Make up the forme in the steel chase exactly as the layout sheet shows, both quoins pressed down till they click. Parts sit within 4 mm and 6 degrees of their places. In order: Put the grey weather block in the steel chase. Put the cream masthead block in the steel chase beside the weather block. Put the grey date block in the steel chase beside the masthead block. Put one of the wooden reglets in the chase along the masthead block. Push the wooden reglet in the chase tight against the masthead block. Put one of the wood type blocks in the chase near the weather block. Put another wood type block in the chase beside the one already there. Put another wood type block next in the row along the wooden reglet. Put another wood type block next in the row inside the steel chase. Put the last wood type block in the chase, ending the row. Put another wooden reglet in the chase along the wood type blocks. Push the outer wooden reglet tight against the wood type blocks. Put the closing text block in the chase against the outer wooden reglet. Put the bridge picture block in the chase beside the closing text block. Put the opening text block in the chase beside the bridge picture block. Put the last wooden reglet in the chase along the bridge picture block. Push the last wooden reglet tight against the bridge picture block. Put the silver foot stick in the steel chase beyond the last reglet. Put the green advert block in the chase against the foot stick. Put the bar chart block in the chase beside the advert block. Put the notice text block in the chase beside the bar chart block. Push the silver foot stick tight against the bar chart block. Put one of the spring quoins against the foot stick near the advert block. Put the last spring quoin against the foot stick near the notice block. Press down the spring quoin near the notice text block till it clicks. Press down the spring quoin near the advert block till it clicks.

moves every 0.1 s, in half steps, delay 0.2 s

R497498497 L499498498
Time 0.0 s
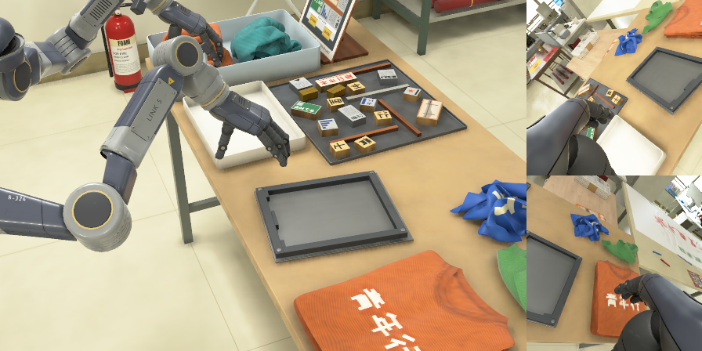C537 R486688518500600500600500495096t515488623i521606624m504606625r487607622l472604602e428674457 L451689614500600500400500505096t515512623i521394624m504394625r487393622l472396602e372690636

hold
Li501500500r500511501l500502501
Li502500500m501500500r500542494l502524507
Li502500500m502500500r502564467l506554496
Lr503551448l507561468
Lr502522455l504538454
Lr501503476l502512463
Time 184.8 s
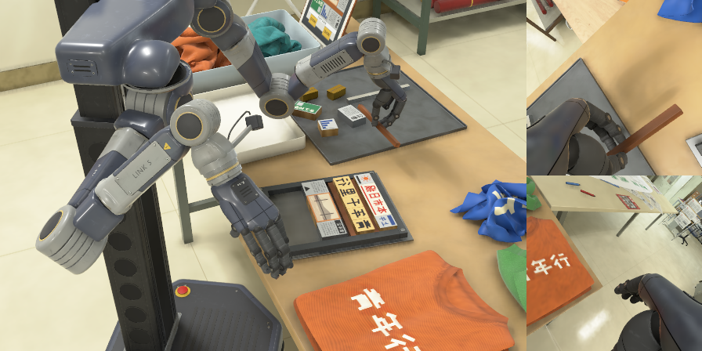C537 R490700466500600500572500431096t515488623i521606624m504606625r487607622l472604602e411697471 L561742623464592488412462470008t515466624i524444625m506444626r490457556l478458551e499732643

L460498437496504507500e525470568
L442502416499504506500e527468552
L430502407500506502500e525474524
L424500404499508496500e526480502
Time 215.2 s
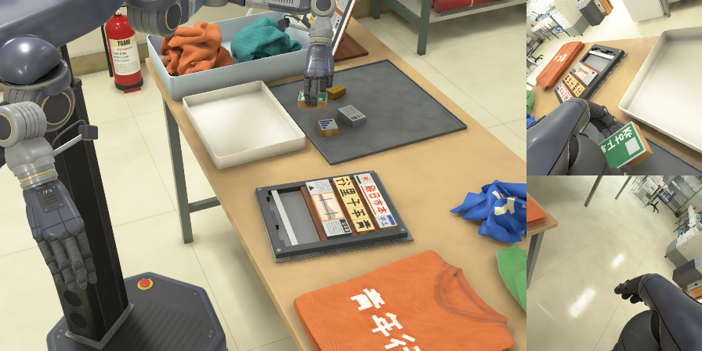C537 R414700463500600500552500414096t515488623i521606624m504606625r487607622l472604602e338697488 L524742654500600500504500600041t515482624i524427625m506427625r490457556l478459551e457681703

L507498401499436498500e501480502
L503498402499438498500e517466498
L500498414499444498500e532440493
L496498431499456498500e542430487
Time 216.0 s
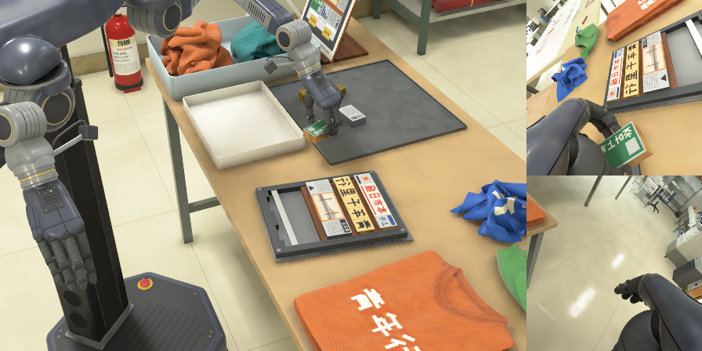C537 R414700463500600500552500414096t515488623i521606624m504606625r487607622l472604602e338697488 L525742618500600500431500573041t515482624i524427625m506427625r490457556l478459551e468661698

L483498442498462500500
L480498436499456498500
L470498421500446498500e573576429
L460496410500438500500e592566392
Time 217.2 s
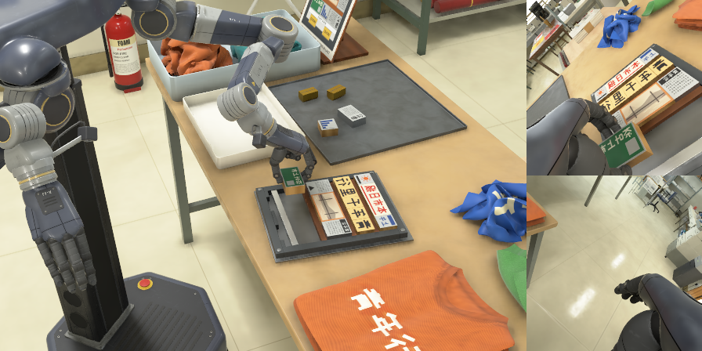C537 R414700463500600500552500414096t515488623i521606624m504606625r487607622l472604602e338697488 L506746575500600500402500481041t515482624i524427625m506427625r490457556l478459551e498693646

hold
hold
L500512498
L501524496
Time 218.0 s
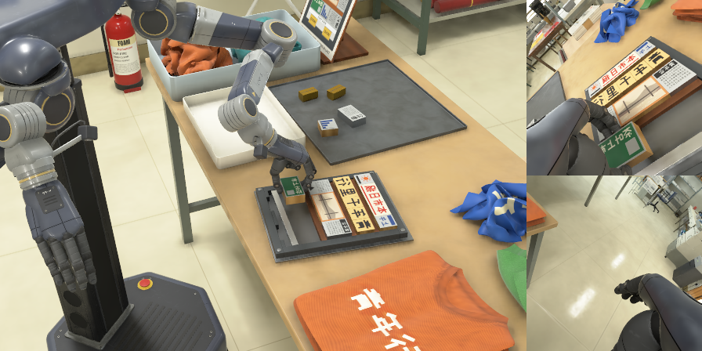C537 R414700463500600500552500414096t515488623i521606624m504606625r487607622l472604602e338697488 L506753574500600500402500480041t515482624i524427625m506427625r490457556l478459551e498696645

L498516508
L498504508
L497500505
Lt499489499
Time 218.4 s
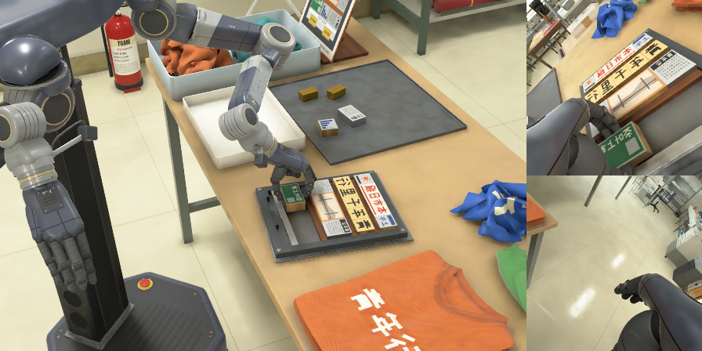C537 R414700463500600500552500414096t515488623i521606624m504606625r487607622l472604602e338697488 L506757575500600500402500480041t515482624i524427625m506427625r490457556l478459551e497698646

hold
hold
Lt500494499i500503499m500503499
Lt501500500i500499500m500501500
Lt500501500i500498500m500498500
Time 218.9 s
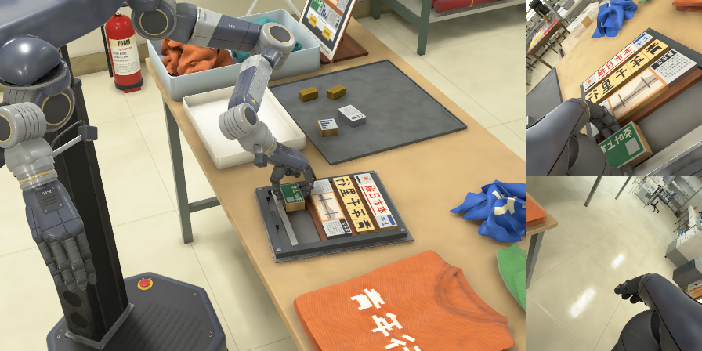C537 R414700463500600500552500414096t515488623i521606624m504606625r487607622l472604602e338697488 L506757575500600500402500480041t515482624i524427625m506427625r490457556l478459551e497698646

Lt500503500i500497500m500497500
Lt500504500i500497500m500496500
Lt500506500i500495500m500494500r500501502l500501502
Lm500493500r500504504l501503503
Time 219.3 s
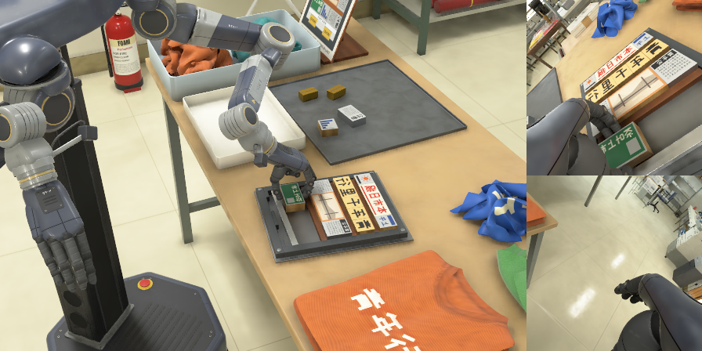C537 R414700463500600500552500414096t515488623i521606624m504606625r487607622l472604602e338697488 L506757575500600500402500480045t515484624i524424625m506424625r490457556l478459551e497698646

Lt500504500m500493500r500501505l500502505
Lm500493500r500501503l500501503
Lt500499500r500499504l500500502
Ll501500502
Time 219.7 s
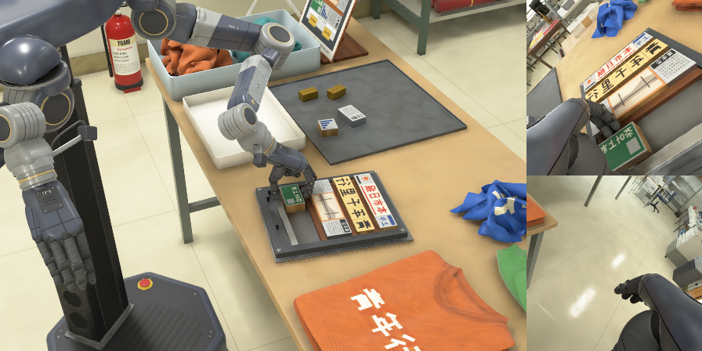C537 R413700463500600500552500414096t515488623i521606624m504606625r487607622l472604602e338697488 L506757575500600500402500480054t515489624i524419625m506421625r490459560l478461555e497698646

Lt500498500m500493501r500499503
L503498503r500500502
L503494503l500500502
L503478505r500501501
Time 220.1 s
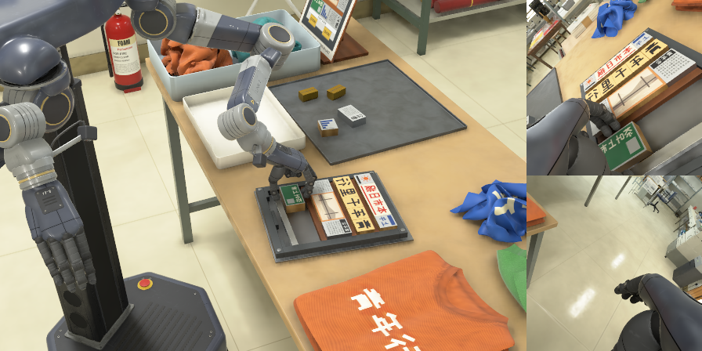C537 R414700463500600500552500414096t515488623i521606624m504606625r487607622l472604602e338697488 L505757575500600500402500480053t515488624i524419625m506420625r490458564l479461557e497698646

L503454505r500501501e510476502
L507438524m501500500r500501501
L517434558500502500500m500504500
L528448591e483462599
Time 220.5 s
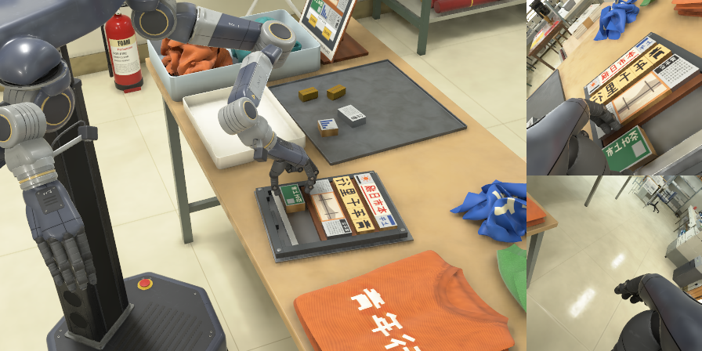C537 R414700463500600500552500414096t515488623i521606624m504606625r487607622l472604602e338697488 L506750576500600500402500480056t515488624i524419625m506414625r490459565l479461559e498693648

L537476612500502500500m500503500e463464621
L541494621e443470628
L540500623500502500500m500501500e427468622
L539500620e418464612
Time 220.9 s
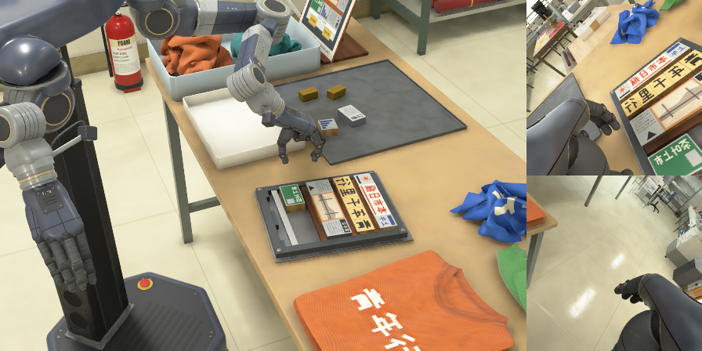C537 R414700463500600500552500414096t515488623i521606624m504606625r487607622l472604602e338697488 L514742597500600500402500482054t515488624i524419625m506418626r490460566l479461559e490686674

L539498620e409468597
L539498620500502500500e406466582
L540498623e408468566
L539502618e418472550
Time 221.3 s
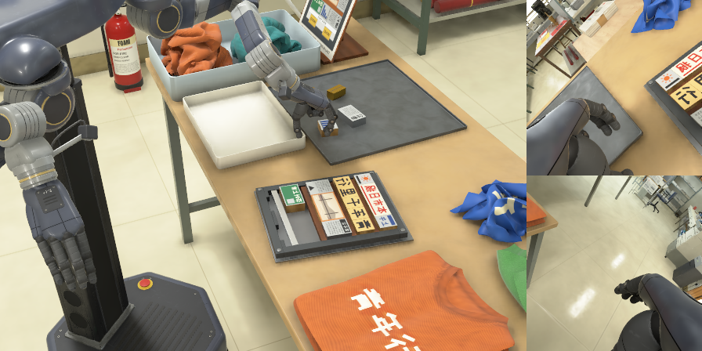C537 R414700463500600500552500414096t515488623i521606624m504606625r487607622l472604602e338697488 L523742623500600500402500483054t515488624i524419625m506419626r490460566l479461559e470678696

L537508612e432476535
L527518585500502500500
L513528542
L502528511
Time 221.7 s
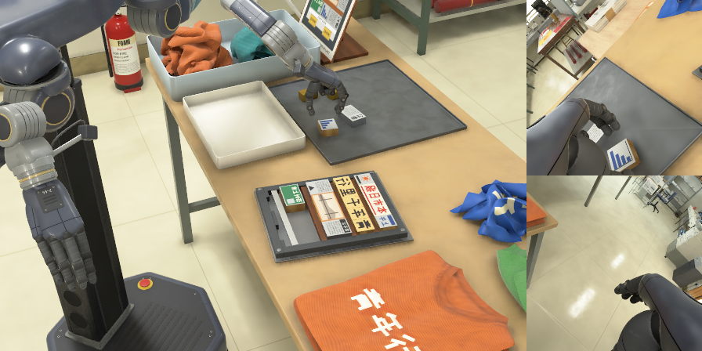C537 R414700463500600500552500414096t515488623i521606624m504606625r487607622l472604602e338697488 L532743649500600500401500484054t515488624i524419625m506419626r490460566l479461559e455673704

hold
L498502500
hold
hold
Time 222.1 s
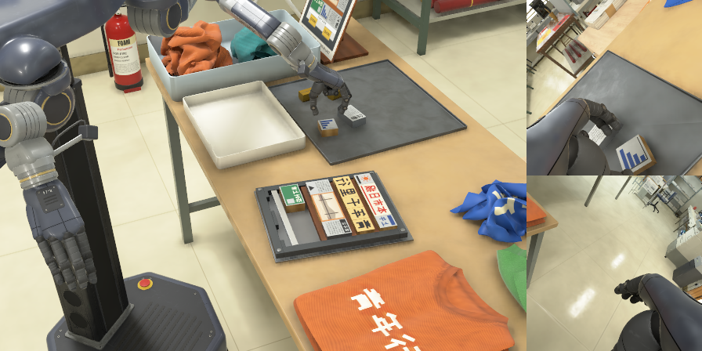C537 R414700463500600500552500414096t515488623i521606624m504606625r487607622l472604602e338697488 L533748652500600500401500484054t515488624i524419625m506419626r490460566l479461559e455676704

L498512500t500502500i500497500m500498500
L498526500500498498500
L498538501t500502500
L498542501
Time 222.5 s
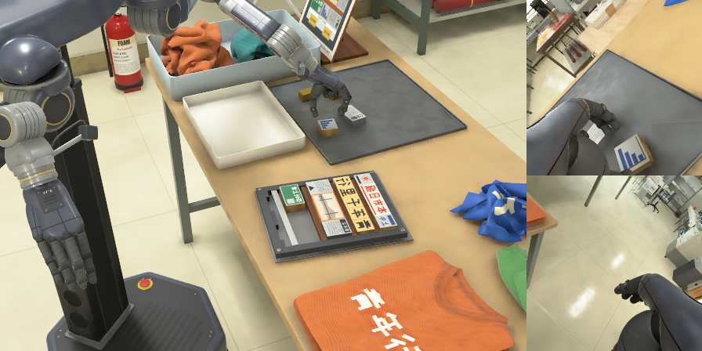C537 R414700463500600500552500414096t515488623i521606624m504606625r487607622l472604602e338697488 L533751651500600500401500484056t515489624i524417625m506418625r490460566l479461559e455678704

L498534501e501518496
L498524501
L498512500
hold
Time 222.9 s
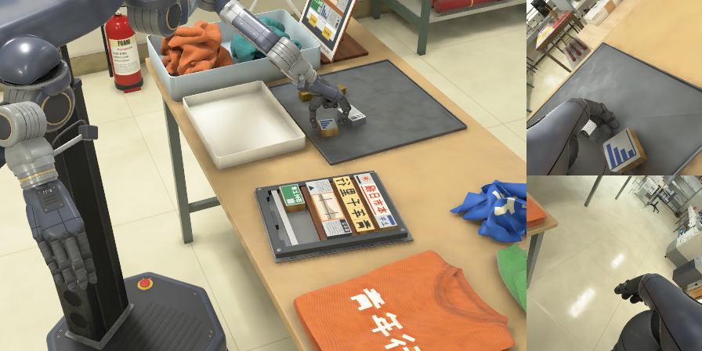C537 R414700463500600500552500414096t515488623i521606624m504606625r487607622l472604602e338697488 L533759652500600500401500484058t515489624i524417625m506417625r490460566l479461559e455683703

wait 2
Lt500495500i500505500m500505500
hold
Lt500495500i500505500m500505500
Lt500496500i500505500m500505500
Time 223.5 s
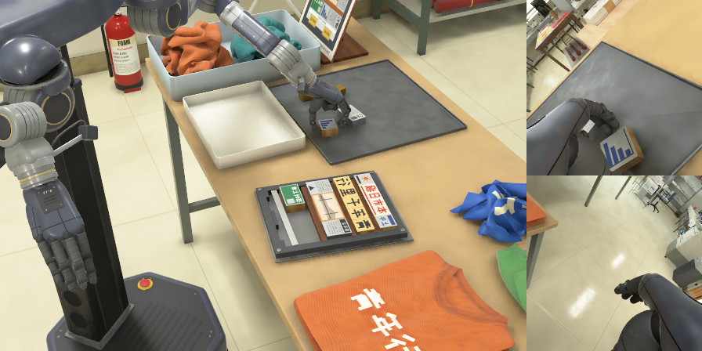C537 R414700463500600500552500414096t515488623i521606624m504606625r487607622l472604602e338697488 L533759651500600500401501483053t515487624i524419625m506419626r490460566l479461559e455684703

Lt500496500i500505500m500505500
Lt500496500i500505500m500505500
Lt500501500i500504500m500501500
Lt500498499i500501500m500502499
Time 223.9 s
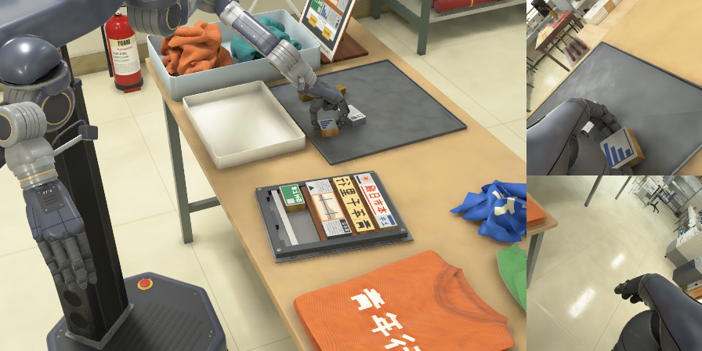C537 R414700463500600500552500414096t515488623i521606624m504606625r487607622l472604602e338697488 L533759651500600500401501483043t515483625i524425625m506425626r490460566l479461559e455684703

Lt500493499i500501500m500503499r500500499l500500499
Lt501487498i499503499m500505498r500500497l501500497
Li499504499
Lt501488498i499506499m500506498r500500497
Lm500507499r500500497l501499498
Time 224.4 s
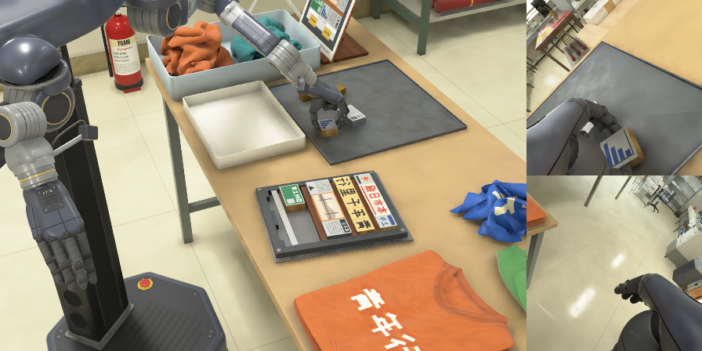C537 R414700463500600500552500414096t515488623i521606624m504606625r487607622l472604602e338697488 L533759652500600500401500483041t515482624i523426625m506426625r490460563l479461557e455684703

Ll501499498
Lr500500497l500500498
L498490501r500500497l500500498
L498474501
L498450493i500505499r500499498l500499498
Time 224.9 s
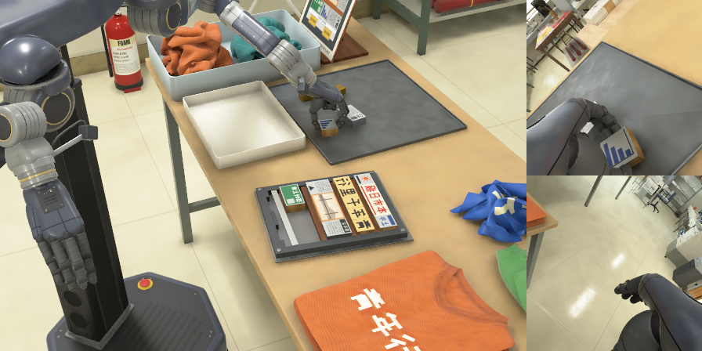C537 R414700463500600500552500414096t515488623i521606624m504606625r487607622l472604602e338697488 L533759651500600500401500483041t515482624i523426625m507426626r491460560l479460554e455683703

L494424482e512454503
L486424454e528458494
L476450418t500489498r499499499l500499499e550486479
L472476395e570510465
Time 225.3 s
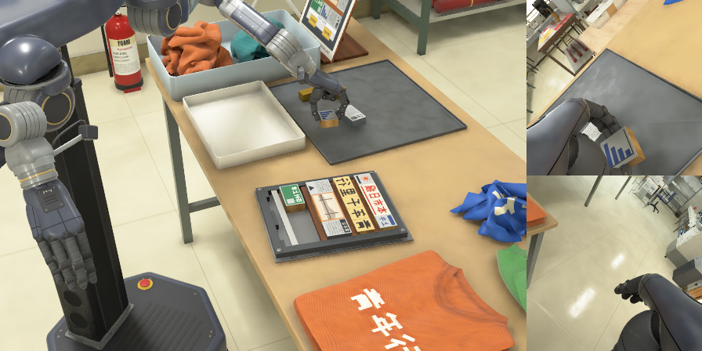C537 R414700463500600500552500414096t515488623i521606624m504606625r487607622l472604602e338697488 L532746649501600500401501483041t515482624i524426625m507426626r491459558l479460552e457676703

L472492386500498502500e584524450
L470498386r500499499e590528435
L470500386e589530421
L470498386e585528409
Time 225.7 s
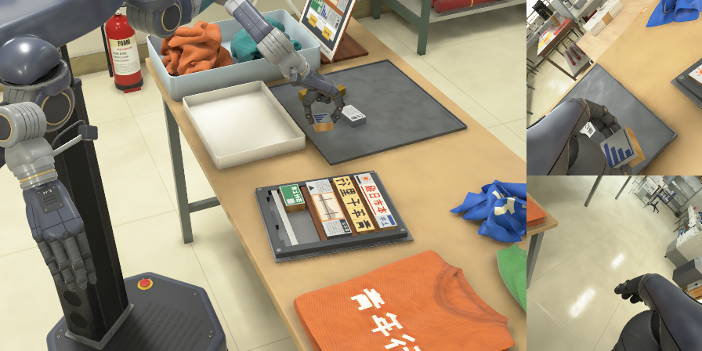C537 R414700463500600500552500414096t515488623i521606624m504606625r487607622l472604602e338697488 L526742625500600500402500483041t515482624i524426625m507426626r490458557l478459551e475680692

L468498385500498500500e580526398
L470500386e570524387
L470500386e559520383
L470498386e547516380
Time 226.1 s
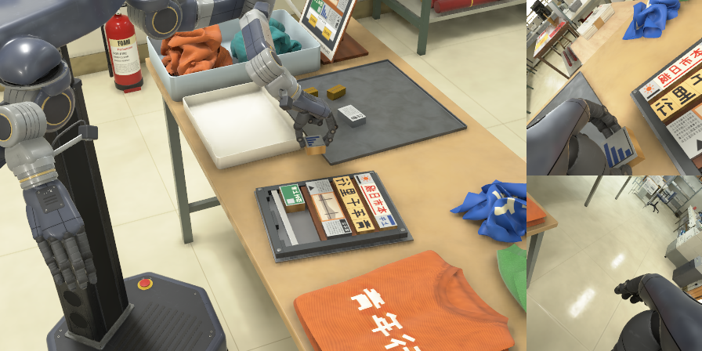C537 R414700463500600500552500414096t515488623i521606624m504606625r487607622l472604602e338697488 L519742599500600500402500482041t515482624i524426625m507426626r490458556l478459551e492686670

L470498386e534516375
L468502392498498500500e521514378
L471506398e509512387
L479514423e500510416
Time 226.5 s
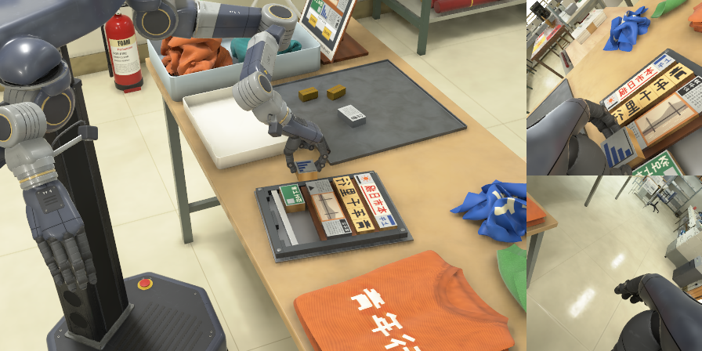C537 R414700463500600500552500414096t515488623i521606624m504606625r487607622l472604602e338697488 L513742574500600500402500481041t515482624i524426625m507426626r490458556l478459551e500689642

L488524464
L496522493
L500510502
hold
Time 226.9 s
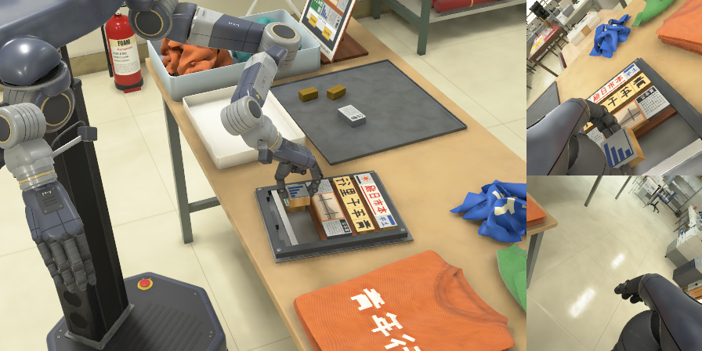C537 R414700463500600500552500414096t515488623i521606624m504606625r487607622l472604602e338697488 L509746560500600500402500480041t515482624i524426625m507426626r490458556l478459551e500692631

hold
hold
hold
hold
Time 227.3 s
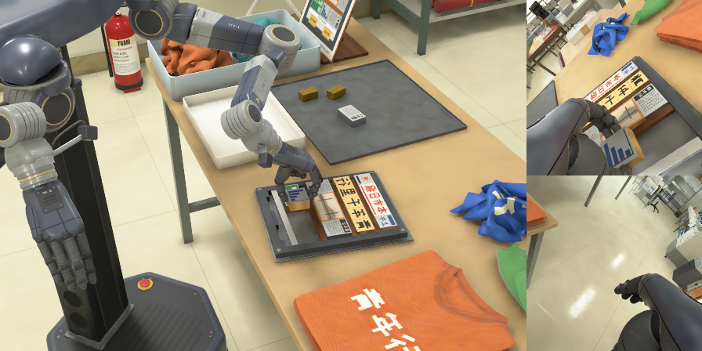C537 R414700463500600500552500414096t515488623i521606624m504606625r487607622l472604602e338697488 L509747560500600500402500481041t515482624i524426625m507426626r490458556l478459551e500692631

L501498506
hold
hold
hold
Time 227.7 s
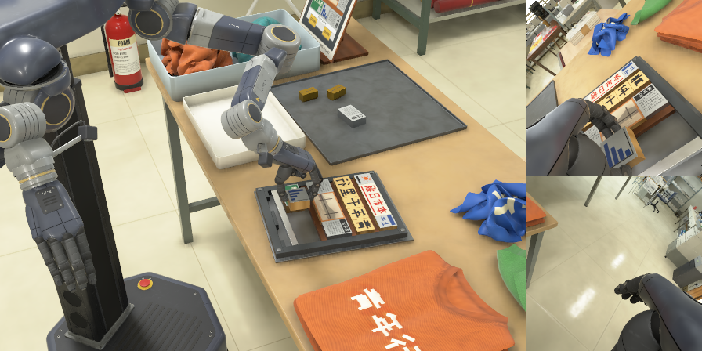C537 R414700463500600500552500414096t515488623i521606624m504606625r487607622l472604602e338697488 L509747560500600499402500481041t515482624i524426625m507426626r490458556l478459551e500692632

L499512498
L499524496502498500500
L500532498
L500534500
L498532501e496510499
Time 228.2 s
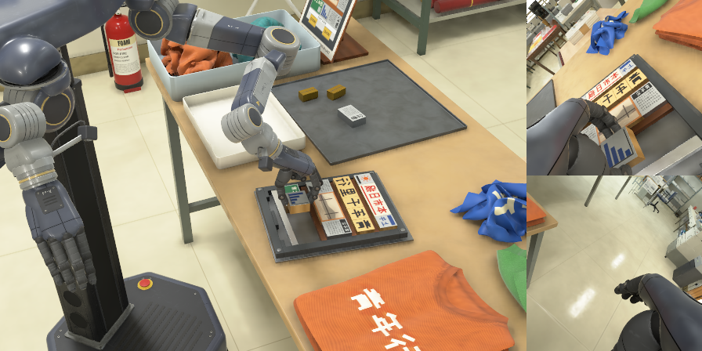C537 R414700463500600500552500414096t515488623i521606624m504606625r487607622l472604602e338697488 L509750559500600501402500480041t515482624i524426625m507426626r490458556l478459551e499694630

L497526505e498506500
L498516508
L500506508
L499500506
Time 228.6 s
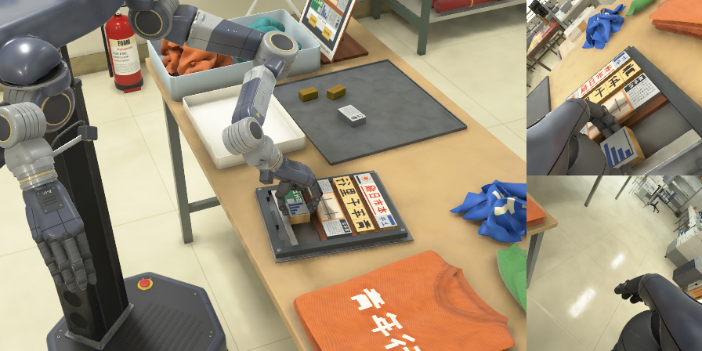C537 R414700463500600500552500414096t515488623i521606624m504606625r487607622l472604602e338697488 L509757560500600501402500480041t515482624i524426625m507426626r490458556l478459551e498696630

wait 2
Lt500491499i500504499m499505498
Lt500497500i500501500m500502500
Lt500501500i500499500m500499500
Lt500502500i500498500m500498500
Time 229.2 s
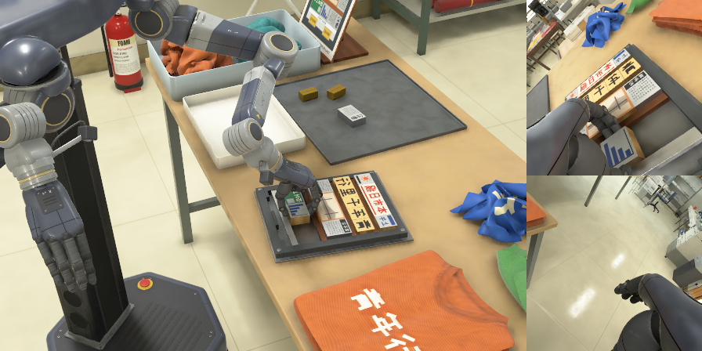C537 R414700463500600500552500414096t515488623i521606624m504606625r487607622l472604602e338697488 L509757560500600500402500480041t515482624i524426625m506426625r490458556l478459551e498696631

Lt500503500i500497500m500497500
Lt500505500i500496500m500496500
Lt499505500i500496500m500493500r500500503l500500503
Lt499505500i500497500m500493499r500501504l500501503
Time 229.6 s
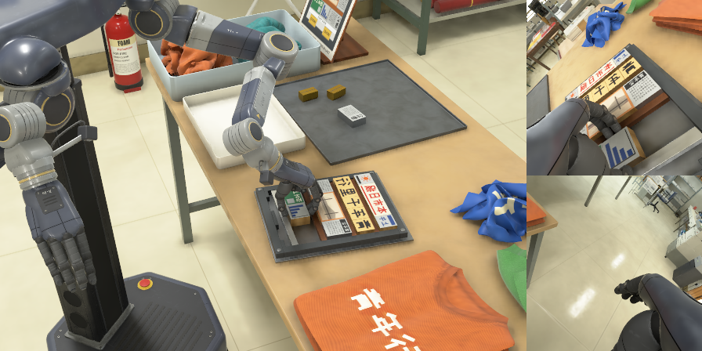C537 R414700463500600500552500414096t515488623i521606624m504606625r487607622l472604602e338697488 L509757560500600500402500480045t516484624i524423625m507424626r490458556l478459551e498696631

Lt499504500m500493499r500500505l501502506
Lt500501500m500493500r500500504
Lt500498500i500499500r500500504l500500503
Lm500494501r500500502l500500502
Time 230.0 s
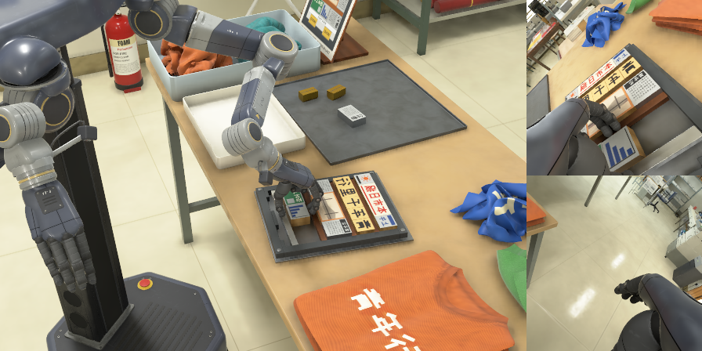C537 R414700463500600500552500414096t515488623i521606624m504606625r487607622l472604602e338697488 L508757560500600501402500480054t515490624i524420625m506421624r490458561l479460556e498696631

Lm500493501r500500502l500500502
L501496502
L503488505m500493501r500501501
L503470505m500494501r500501501
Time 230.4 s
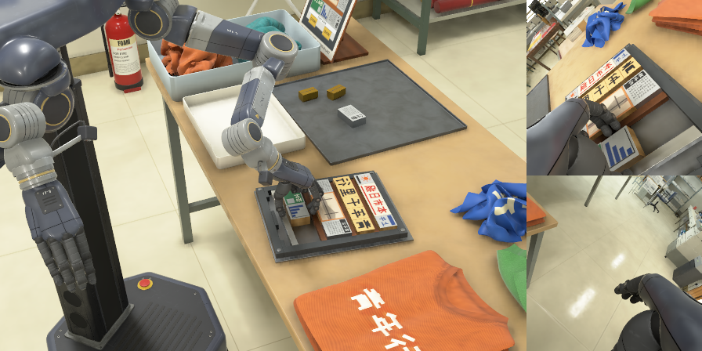C537 R414700463500600500552500414096t515488623i521606624m504606625r487607622l472604602e338697488 L508757560500600501402500480053t515488624i524419625m506420624r490458564l479461559e498696631

L502452507m500497501
L509436529498498500500m500503500r500501501e510472527
L519432558500496500500m500505500e511464556
L532454588500492500500e503474583
